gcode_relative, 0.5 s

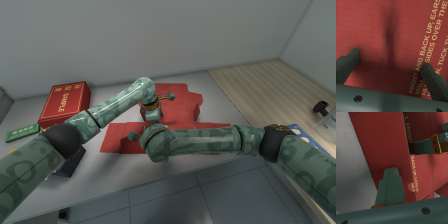R 429 21 53, 49 0 -87, 87 -1 49, 0. L 554 35 17, 0 -23 -97, -100 1 0, 100. Base. Head 0 48. Camera 145 0 547, 67 0 -74, 0 -100 0

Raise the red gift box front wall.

T1 G91 G1 X-13.4 Y0.3 Z13.0 A0.2 B5.1 C-0.4 S0.2
T2 G91 G1 X0.0 Y0.0 Z0.0 A0.0 B0.0 C0.0 S100.0
